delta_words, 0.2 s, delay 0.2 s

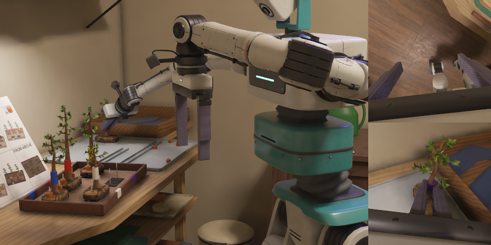R -317 495 2356, -48 57 67, 81 0 59, 12. L 12 328 1318, 0 100 0, -33 0 94, 128. Base. Camera 559, 0 20 98, 100 2 0

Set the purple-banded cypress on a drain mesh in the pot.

R right 16 up 58 near 30 ccw 4 close 3 L right 0 B500500500
